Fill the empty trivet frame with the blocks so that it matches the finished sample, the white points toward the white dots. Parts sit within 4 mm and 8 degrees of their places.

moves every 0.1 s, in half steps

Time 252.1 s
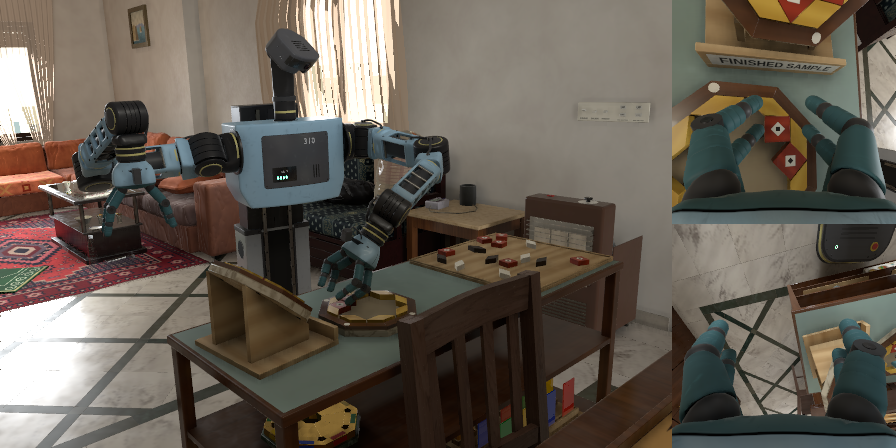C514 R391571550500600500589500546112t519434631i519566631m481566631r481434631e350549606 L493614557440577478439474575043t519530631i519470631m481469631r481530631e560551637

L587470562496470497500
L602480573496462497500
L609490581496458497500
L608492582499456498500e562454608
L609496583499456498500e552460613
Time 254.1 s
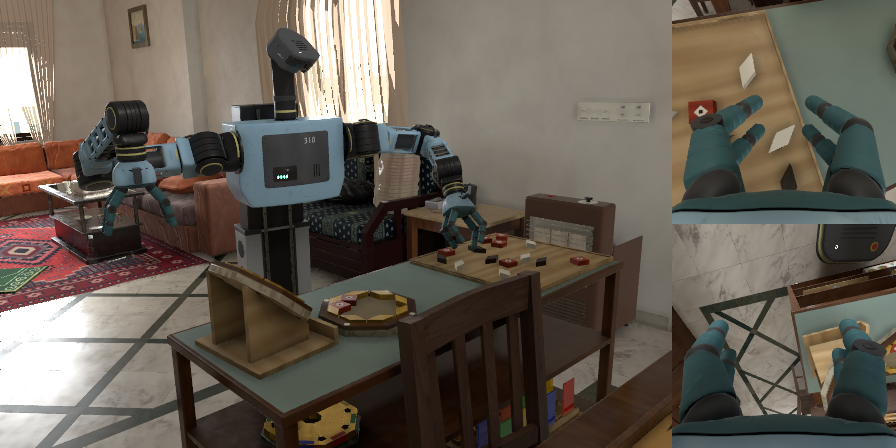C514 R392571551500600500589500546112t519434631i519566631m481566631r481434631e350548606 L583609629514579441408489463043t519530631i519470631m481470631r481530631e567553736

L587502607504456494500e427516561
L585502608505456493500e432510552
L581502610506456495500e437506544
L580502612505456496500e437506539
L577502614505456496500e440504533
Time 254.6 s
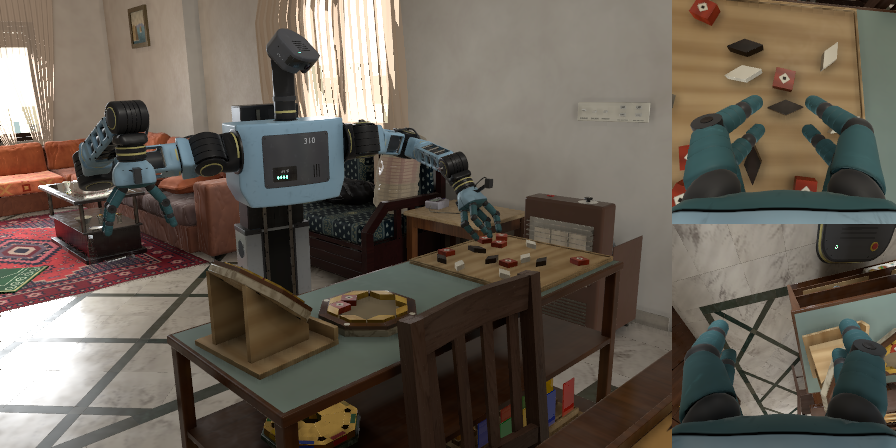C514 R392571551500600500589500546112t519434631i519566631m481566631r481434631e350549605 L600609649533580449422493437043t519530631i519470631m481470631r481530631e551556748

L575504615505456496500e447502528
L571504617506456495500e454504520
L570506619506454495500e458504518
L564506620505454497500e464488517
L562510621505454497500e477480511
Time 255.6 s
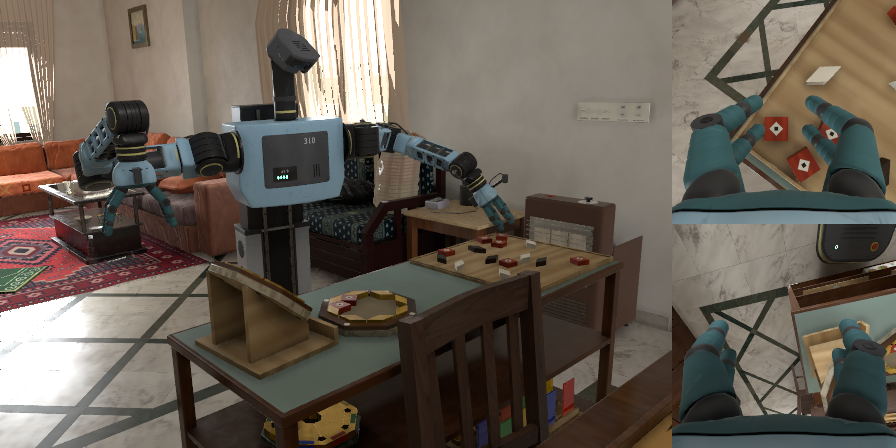C514 R392571551500600500589500546112t519434631i519566631m481566631r481434631e350549605 L627615697558580484474499404043t519530631i519470631m481470631r481530631e539550755

hold
hold
hold
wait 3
L497500499
hold
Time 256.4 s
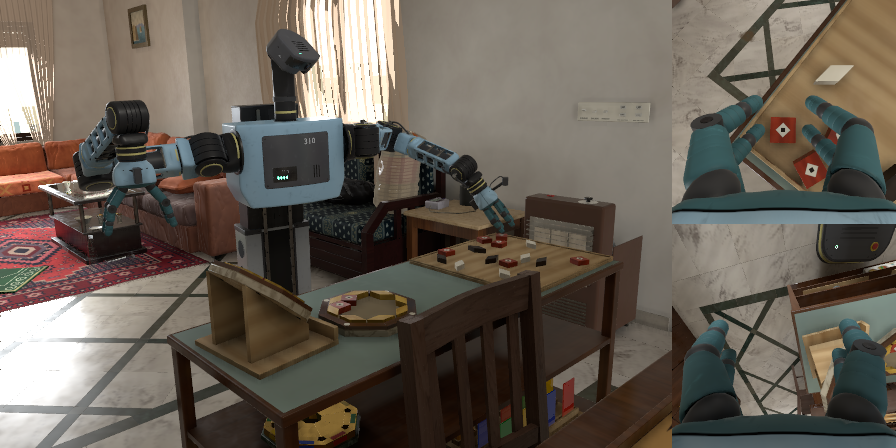C514 R392571551500600500589500546112t519434631i519566631m481566631r481434631e350549605 L627616699558580485475500403043t519530631i519470631m481470631r481530631e540550754

hold
hold
L503502501500502500500
L504506503
L504518503500502500500
L502526504500502500500
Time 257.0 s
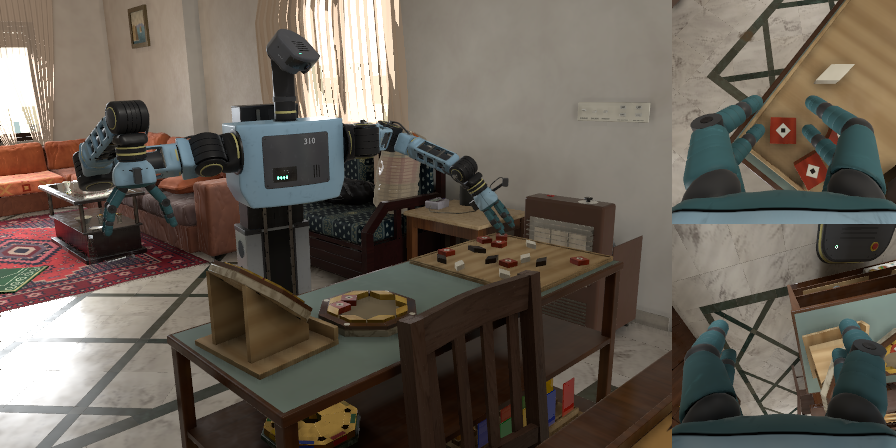C514 R392571551500600500589500546112t519434631i519566631m481566631r481434631e350549605 L628618699558580485475500403043t519530631i519470631m481470631r481530631e540550754

L501528502
L500524500e511500495
L498516501e509496496
hold
hold
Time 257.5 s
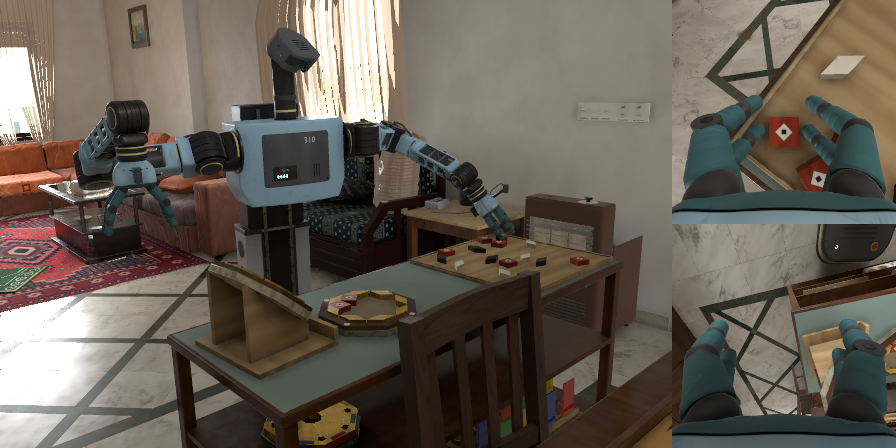C514 R392571551500600500589500546112t519434631i519566631m481566631r481434631e350548606 L628622699558580484474500403043t519530631i519470631m481470631r481530631e542550754

hold
Lt500495500i500505500m500505500r500495500
hold
Lt500495500m500505500r500495500
Lt500496499i500504499m500505499r500495499
Lt500487496i500519494m500519494r500481494
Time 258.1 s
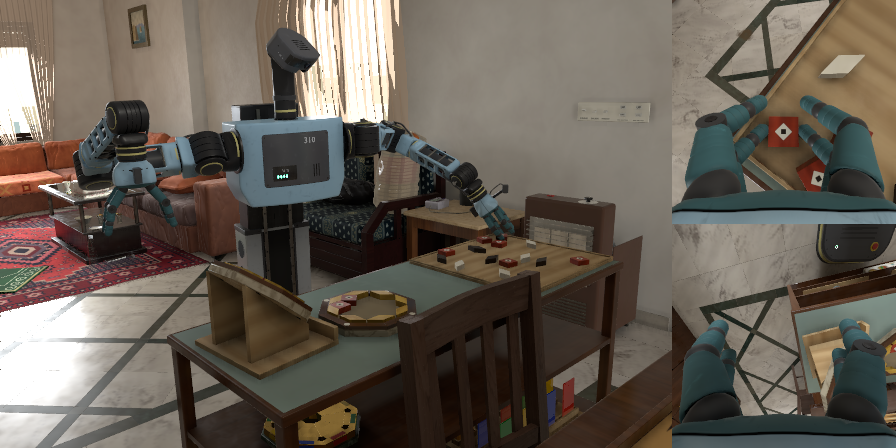C514 R392571551500600500589500546112t519434631i519566631m481566631r481434631e350548606 L628622699558580484474500403032t519523631i519476630m481475631r481524631e542550754

Lt500495499i500506499m500507499r500493499
L498492501t500491497i500515495m500518494r500483494
L498482501t500507502i500492503m500501501r500500501
L500468500
L500460500
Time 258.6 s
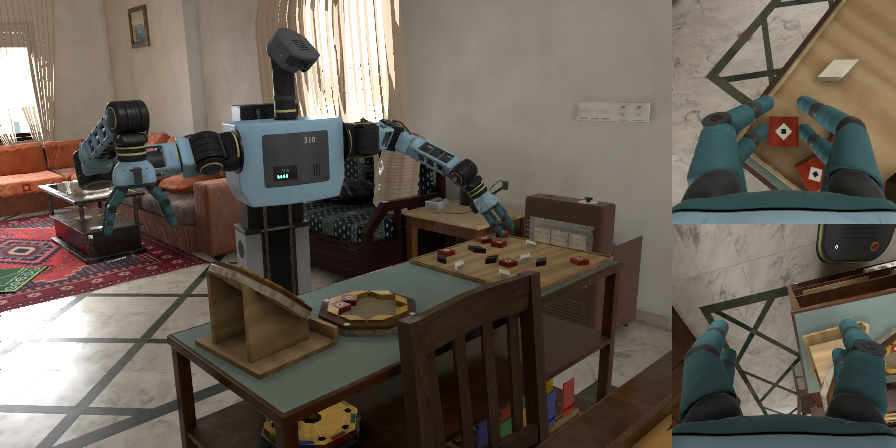C514 R392571551500600500589500546112t519434631i519566631m481566631r481434631e350548606 L628619699558580484474500403026t519522631i519480630m481475632r481525631e541549754

L501470502r500499500
L499484503m500502499
hold
Lm500503499r500498499
L500500500
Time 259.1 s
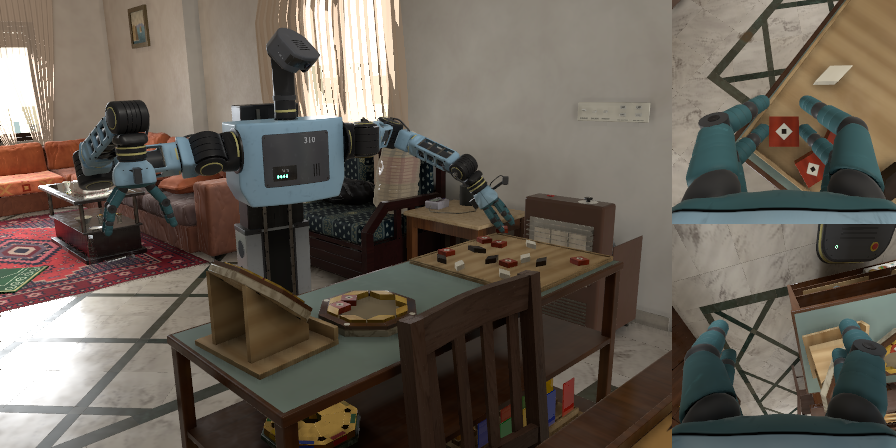C514 R392571551500600500589500546112t519434631i519566631m481566631r481434631e350548606 L628616699558580484474500403030t519523631i519477631m481476631r481525631e540547754

L499498498500502500500r500497499
L497490488500506500500m500503499
L492482473498512501500
L482480444497520499500
L472480418496528500500m500503499r500496499e517500494
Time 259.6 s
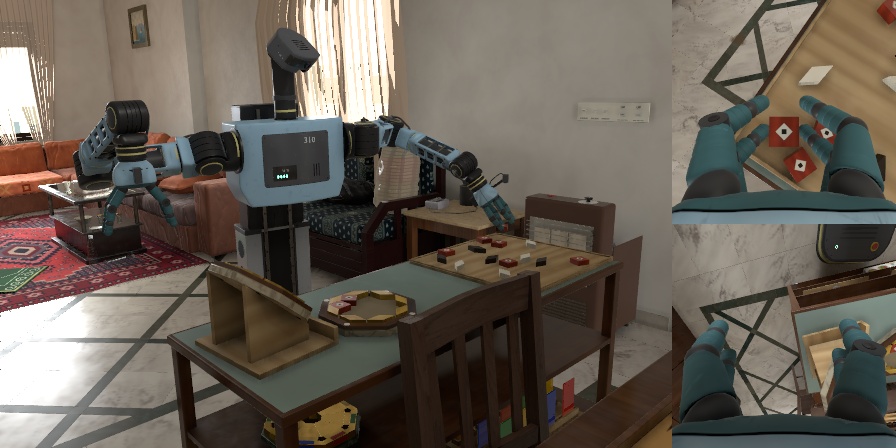C514 R392571551500600500589500546112t519434631i519566631m481566631r481434631e350548606 L626613692557580479466499406030t519524631i519477631m481476631r481525631e541545754

L460484397496534502500e524502491
L452488386495538503500m500504499e532504487
L444492383495538503500e536502483
L440494384495538503500e542504478
L435494387495536504500r500495499e544504477
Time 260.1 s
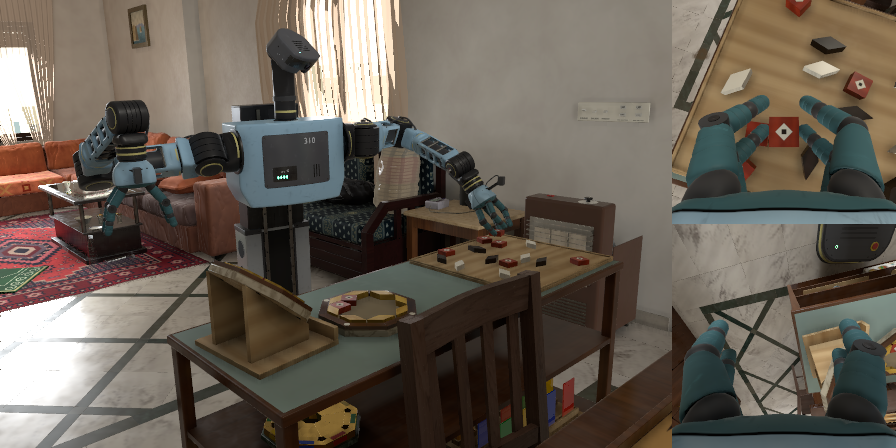C514 R392571551500600500589500546112t519434631i519566631m481566631r481434631e350549605 L614611667547580462442496419030t519524631i519477631m481476631r481524631e548546751

L432496386495536504500e549506472
L429496388495534504500e552508469
L426496391495534504500m500505499
L424496392495532504500
L421496394495532504500
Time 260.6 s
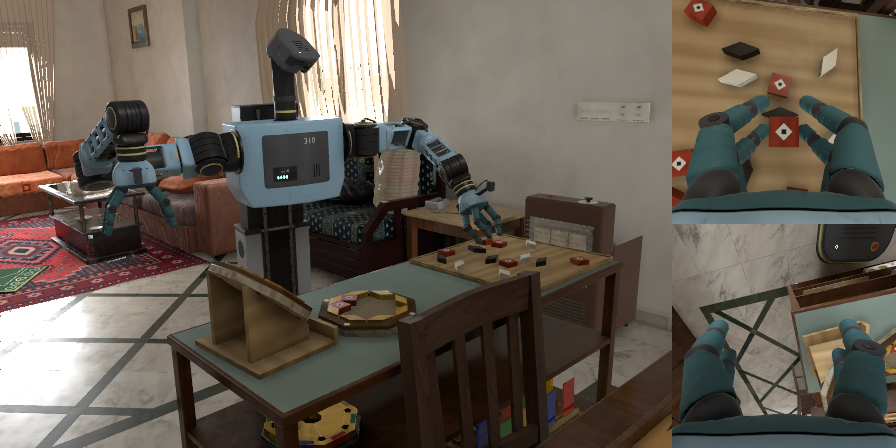C514 R392571551500600500589500546112t519434631i519566631m481566631r481434631e350549605 L600610645535580451425493435030t519524631i519477631m481476631r481524631e560547743

L419496395495530504500r500495500
L418496397495530504500
L416496398495528504500r500494499
L415496401496528506500r500494499
L413496402496528506500m500506500
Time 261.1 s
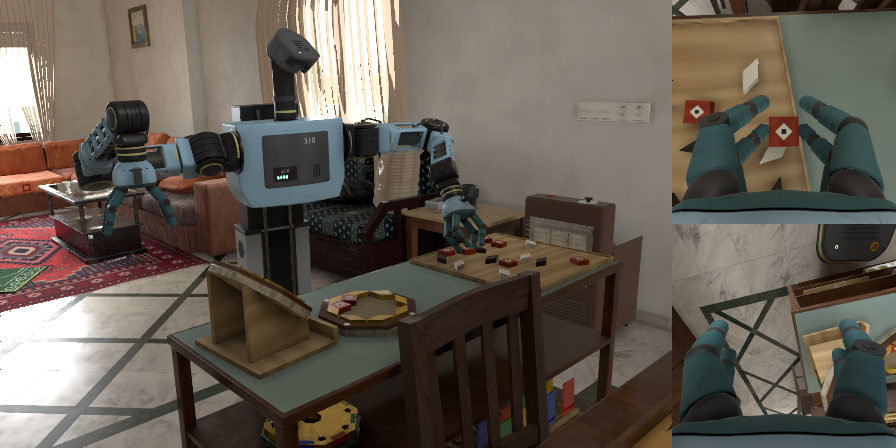C514 R392571550500600500589500546112t519434631i519566631m481566631r481434631e350549605 L581610622521579443413489453030t519524631i519477631m481476631r481524632e574548727

L411496403496526506500
L410496404495526504500
L408496404497524504500m500506499r500494498
L407496407498524505500e532494381
L407496407498524505500m500506498e522492379
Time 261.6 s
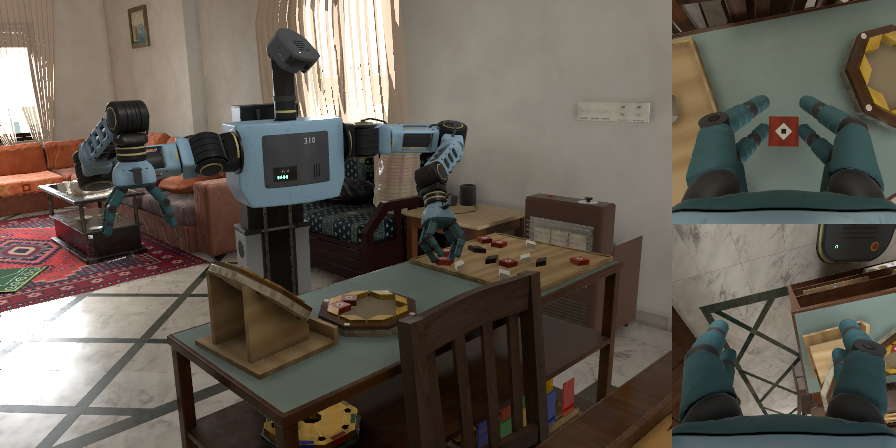C514 R392571550500600500589500546112t519434631i519566631m481566631r481434631e350549606 L559609598505579439405484472030t519524631i519477631m481476632r481524631e584548703

L407494407496522506500e511488375
L405496408496522506500m500507498
L406494410498522505500m500507498
L404496411498520505500
L402496411498520505500
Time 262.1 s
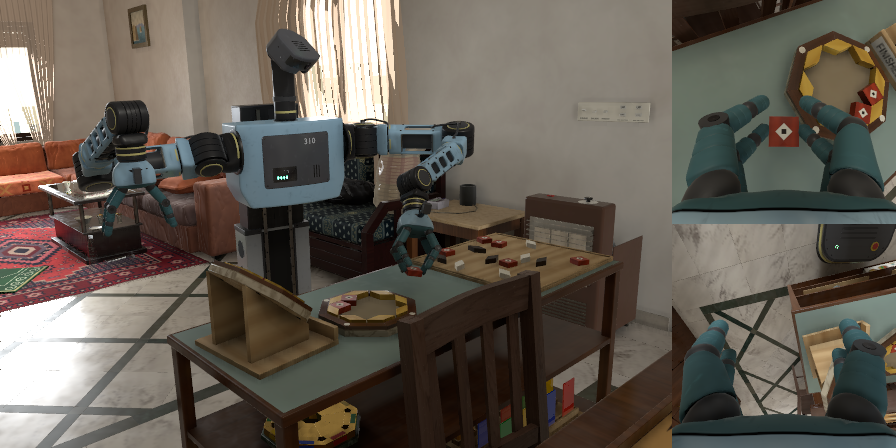C514 R392571550500600500589500546112t519434631i519566631m481566631r481434631e350549606 L538609577492579439403480488030t519524631i519477631m481476631r481524631e584546676

L402496411498518505500m500507498
L402496411498518505500r500493498e454504389
L402498411498518505500e448500396
L403500413496516506500
L404502415496516506500m500507497
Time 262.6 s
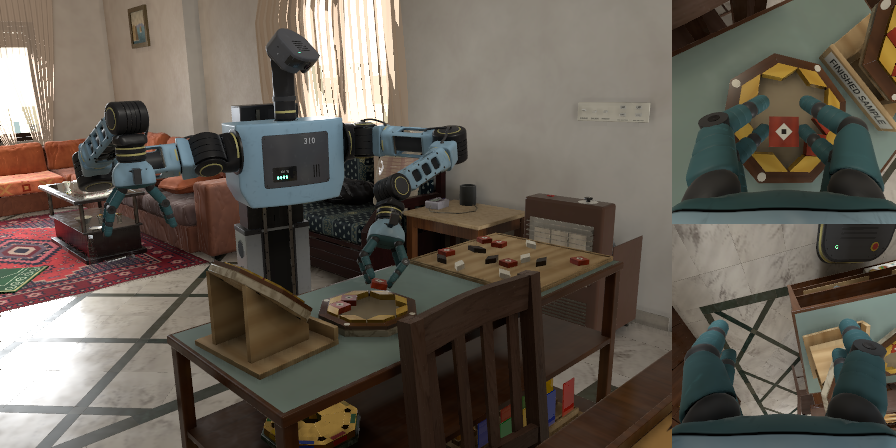C514 R391571550500600500589500546112t519434631i519566631m481566631r481434631e350549606 L516609557480578441403476501030t519524631i519477631m481476631r481524631e574547651

L408508418498514505500
L415514425497514504500
L439526447497510504500m500507498
L463530469496508502500
L485524487
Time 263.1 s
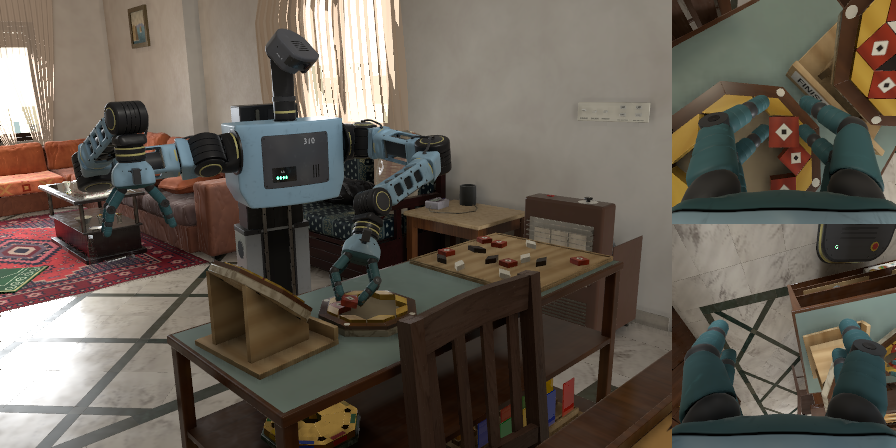C514 R391571550500600500589500546112t519434631i519566631m481566631r481434631e350549606 L500614544473577443404474510030t519524631i519477631m481476630r481524631e560552637

L498512496498502501500r500492498
Lm500507499
hold
hold
hold
hold
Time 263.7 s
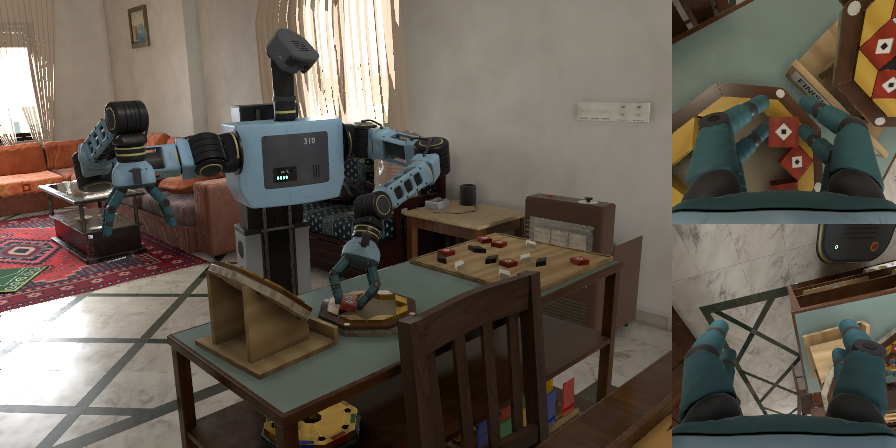C514 R391571550500600500589500546112t519434631i519566631m481566631r481434631e350549606 L500615544473577442404474511030t519524631i519477631m481476631r481524631e559553636

L502498504m500508499
L503498505
hold
Lm500508498r500492498
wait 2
L499502503
L498504501500498500500
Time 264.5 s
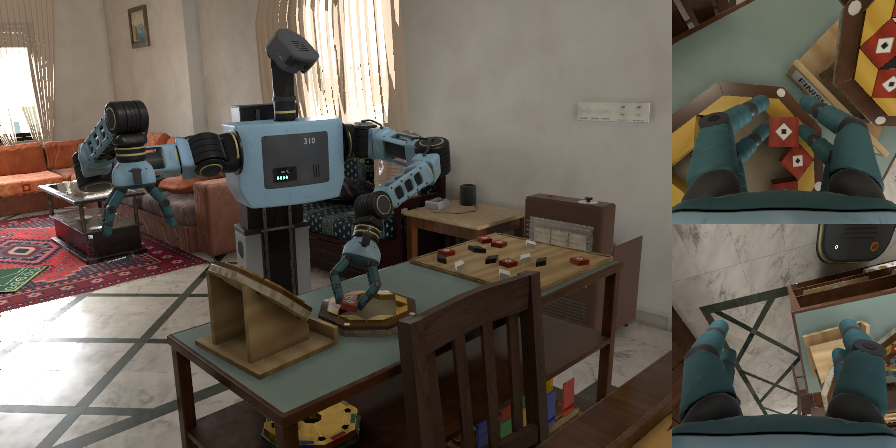C514 R391571550500600500589500546112t519434631i519566631m481566631r481434631e350549606 L501615544473577442404474511030t519524631i519477631m481476632r481524631e560553636

L498512501
L499516503
L499518503m500508497r500491498
L501514502
L501508502
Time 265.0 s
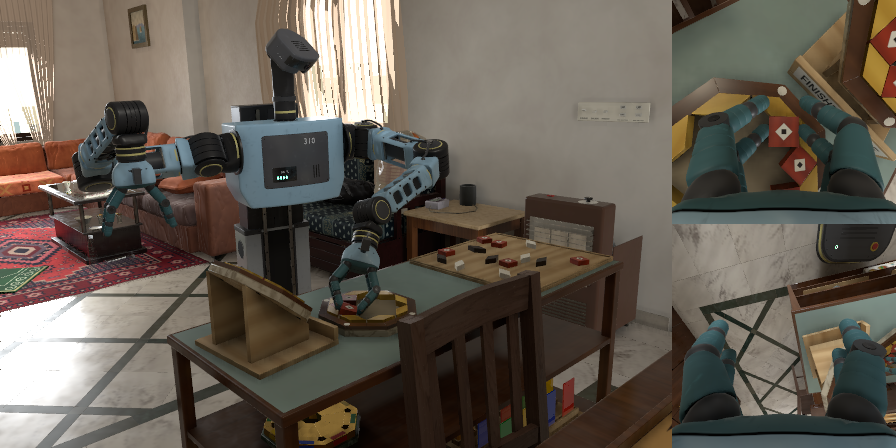C514 R391571550500600500589500546112t519434631i519566631m481566631r481434631e350549606 L500618544473577442404474510030t519524631i519477631m481476631r481524631e559555636

L501504502
L499502503
hold
Lm500509498
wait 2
Lt500507500i500493500m500501499r500499499
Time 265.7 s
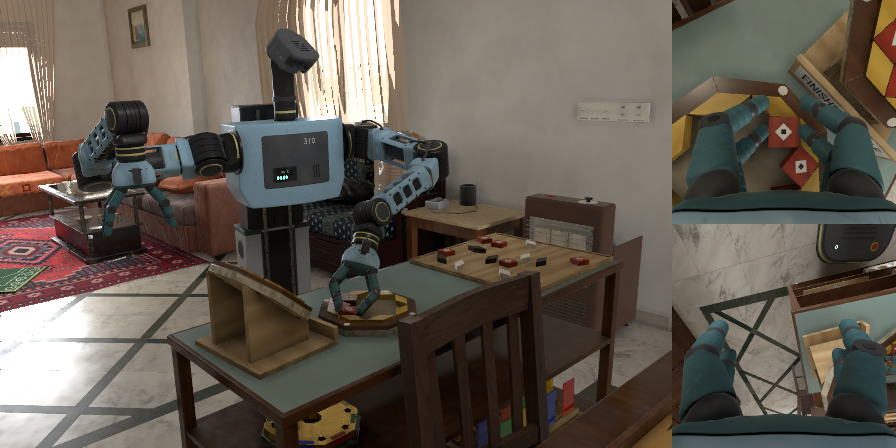C514 R391571550500600500589500546112t519434631i519566631m481566631r481434631e350549606 L500619544473577442404474510031t519524631i519477631m481476631r481523631e558555636

Lm500500499r500500499
Lt500505500m500499499r500502499
L497498504m500499499r500502499
L495498504m500498500r500503499
L491496504m500497500r500504500
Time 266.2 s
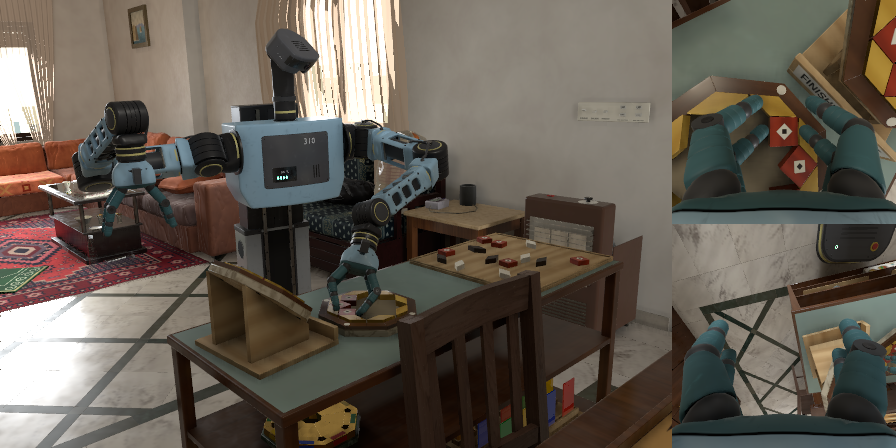C514 R391571550500600500589500546112t519434631i519566631m481566631r481434631e350549606 L500619544473577442404474510043t519530631i519470631m481474630r481526630e558555636

L491496504m500496501r500504501
L488494503
hold
hold
L502496504
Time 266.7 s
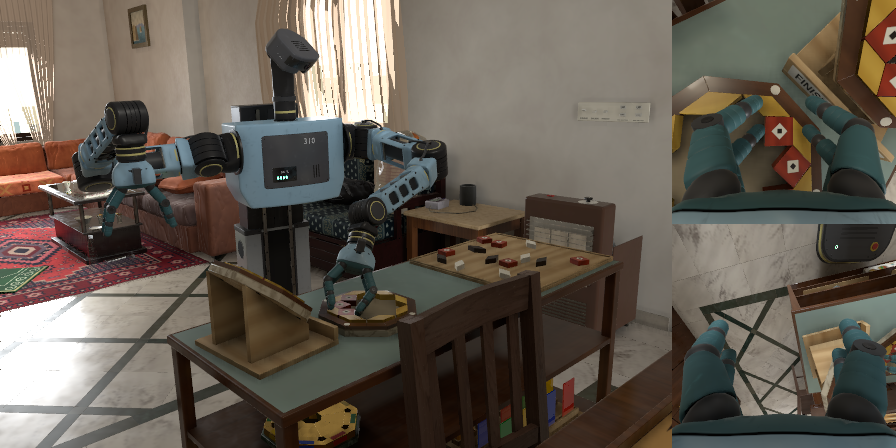C514 R391571550500600500589500546112t519434631i519566631m481566631r481434631e350549606 L498618544473577442404474510043t519530631i519470631m481470631r481530631e558555635

L504492503
L504476503
L509462505
L536456520499498498500e529468519
L569460538500494496500
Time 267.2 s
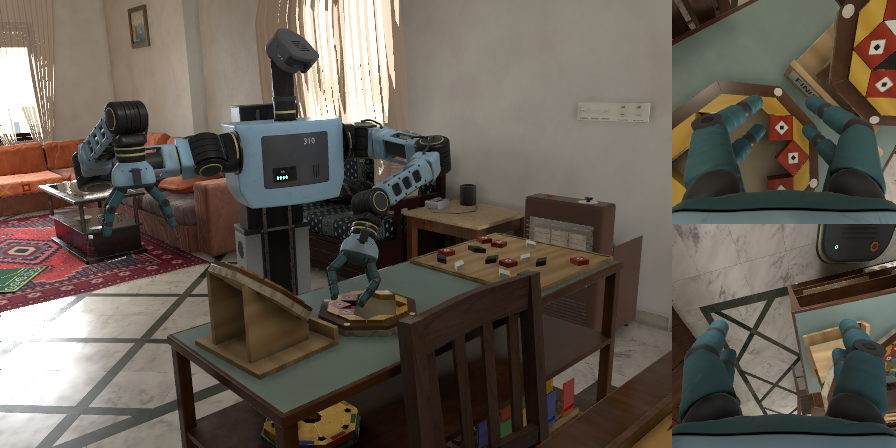C514 R391571550500600500589500546112t519434631i519566631m481566631r481434631e350549606 L500613545474577442404474509043t519530631i519470631m481470631r481530631e560552636

L598472553500492496500
L615484560500492496500
L622492566500492496500
L623496568502492495500
L623498568501492493500
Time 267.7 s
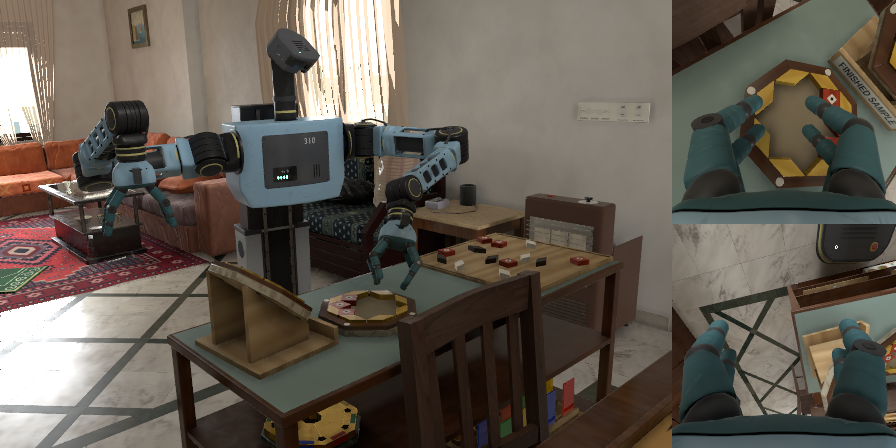C514 R392571550500600500589500546112t519434631i519566631m481566631r481434631e350549606 L524609557480577440403478503043t519530631i519470631m481470631r481530631e575548653

L623498568501492493500e548486590
L625500567501492493500e540486594
L625500567502492495500
L625500567502492495500
L624500569502494495500
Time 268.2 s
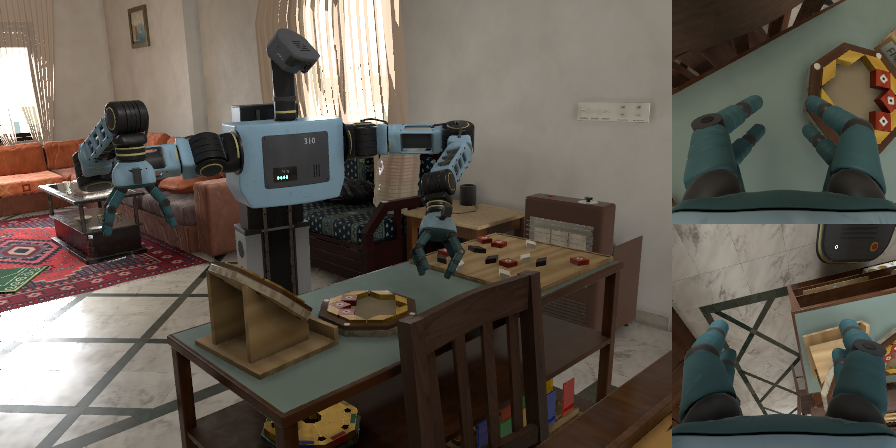C514 R391571550500600500589500546112t519434631i519566631m481566631r481434631e350549606 L554609573488578439402483497043t519530631i519470631m481470631r481530631e584546674

L624500569501494493500
L623500568501492493500
L623500568501492493500
L623500568501492493500
L623502568502492495500
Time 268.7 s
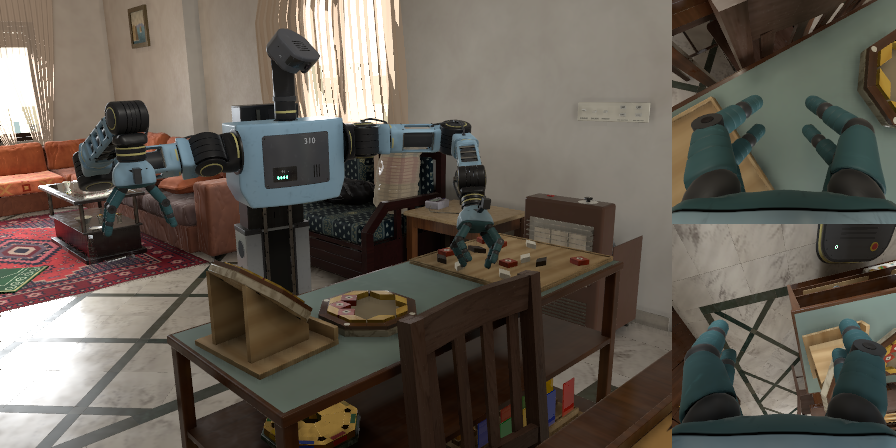C514 R392571550500600500589500546112t519434631i519566631m481566631r481434631e350549606 L581609587495579439401488492043t519530631i519470631m481470631r481530631e585547694

L623502568502492495500
L623500568501492493500
L621498568501492493500
L621500568501490493500
L621500568501490493500
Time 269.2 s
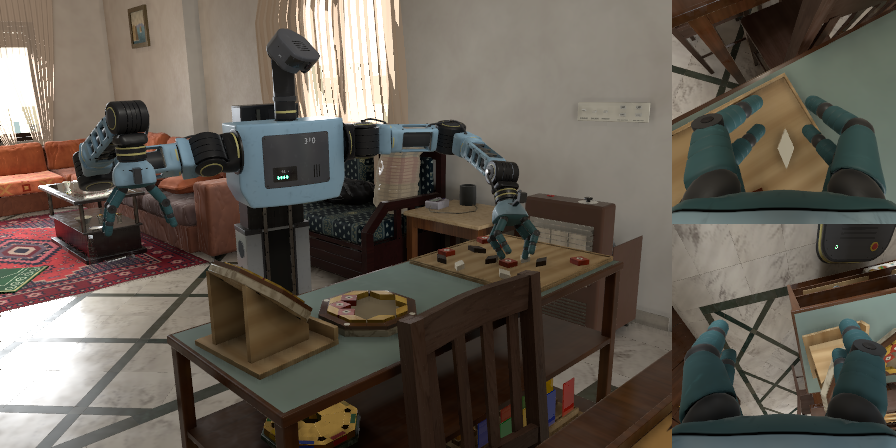C514 R392571551500600500589500546112t519434631i519566631m481566631r481434631e350549606 L608609602502580439401492486043t519530631i519470631m481470631r481530631e584547705

L621500568501490493500
L620500567502492495500
L621502568502492495500
L621502568501492493500
L621504568501490493500e505498482
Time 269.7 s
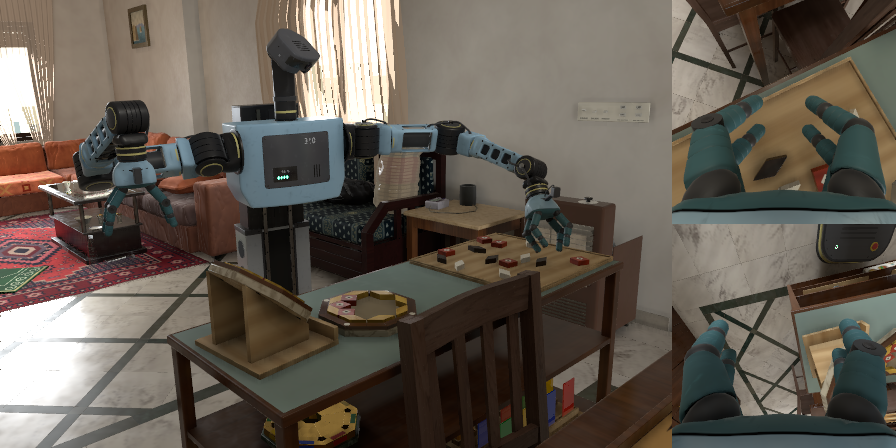C514 R392571550500600500589500546112t519434631i519566631m481566631r481434631e350549606 L635610616509580440402496480043t519530631i519470631m481470631r481530631e583548707

L619506567501490493500e509500472
L613512566501490493500e508504461
L604518561501490493500e511512448
L579528544502492495500
L549534528502494495500
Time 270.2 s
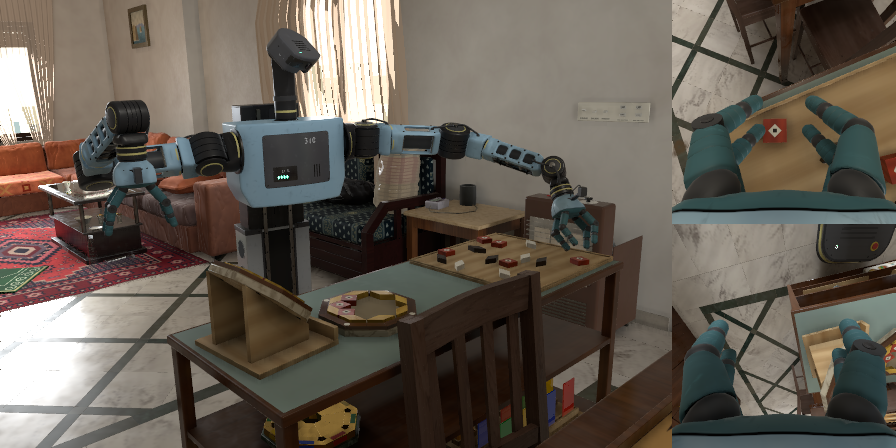C514 R392571551500600500589500546112t519434631i519566631m481566631r481434631e350549606 L658614629515580441403499474043t519530631i519470631m481470631r481530631e585549698

L522526514
L507514505
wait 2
L498498501
hold
L499500498
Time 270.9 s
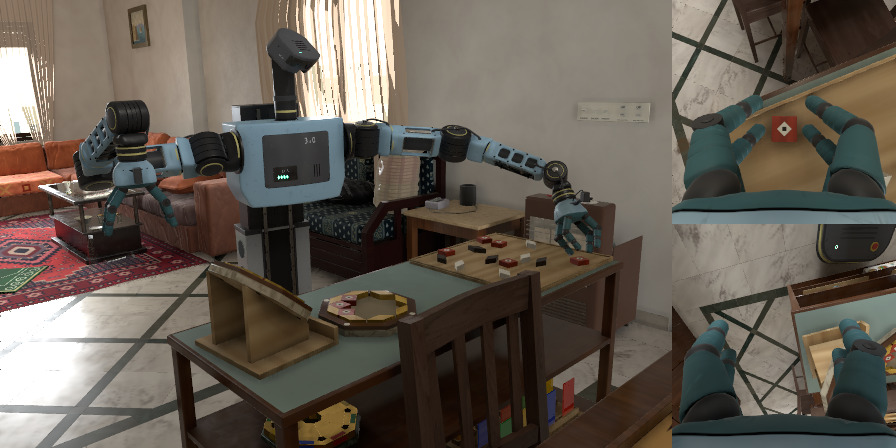C514 R392571551500600500589500546112t519434631i519566631m481566631r481434631e350549606 L660616629517580442404500473043t519530631i519470631m481470631r481530631e585551696

L498506496
L498516496501500502500
L497524499
L498526501
L498522501
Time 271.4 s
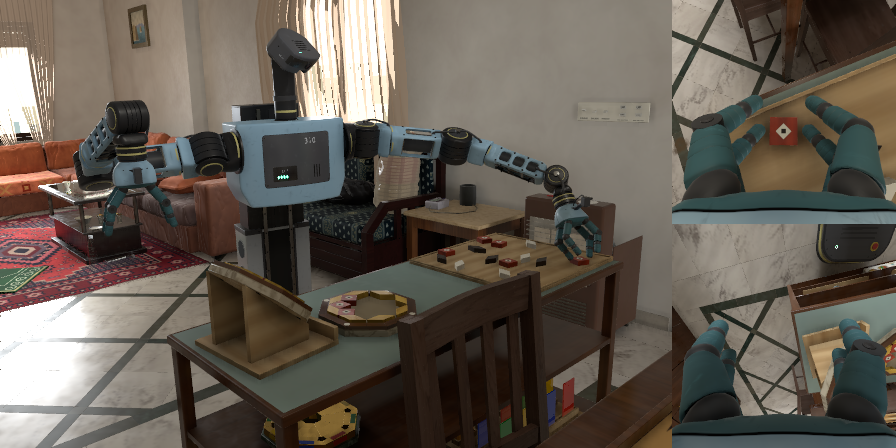C514 R392571550500600500589500546112t519434631i519566631m481566631r481434631e350549606 L660620629516580442404499473043t519530631i519470631m481470631r481530631e585553693

L499514503
L498506501
hold
hold
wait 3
L496498500
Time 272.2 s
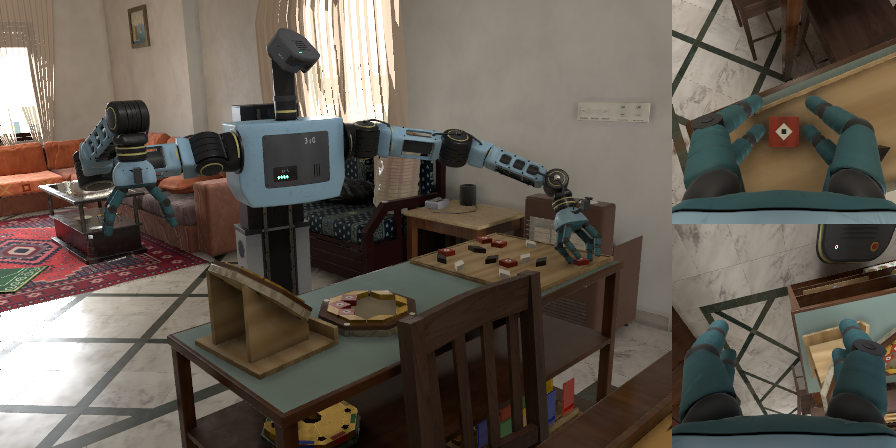C514 R392571551500600500589500546112t519434631i519566631m481566631r481434631e350549606 L660622629516580442404500473043t519530631i519470631m481470631r481530631e585554692

hold
hold
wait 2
L499498503499500498500t500495500i500505500m500505500r500495500
hold
Lt500495500i500505500m500505500
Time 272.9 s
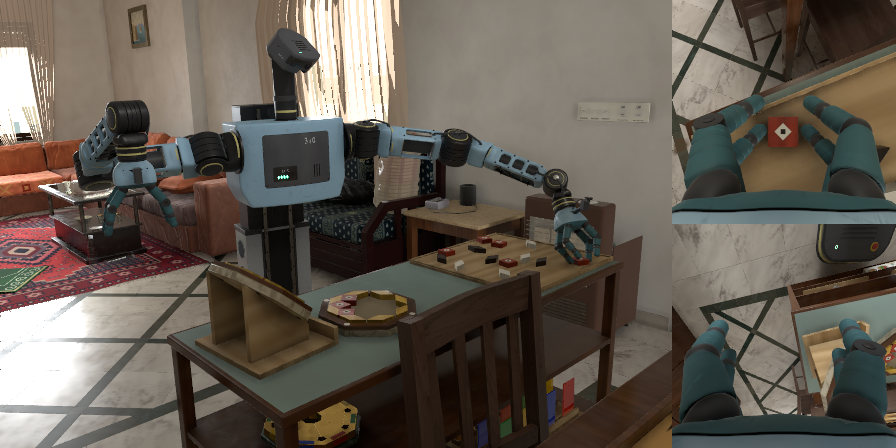C514 R392571551500600500589500546112t519434631i519566631m481566631r481434631e350549606 L659622629516580442404500473037t519526631i519473631m481473631r481527631e585554693

Li500505499m500505499r500496499
Lt500487496i500520494m500520494r500480494
L498496501t500495499i500508498m500508498r500493498
L498490501t500489497i500517494m500519494r500481494
L499480503t500506502i500491503m500500501r500500501
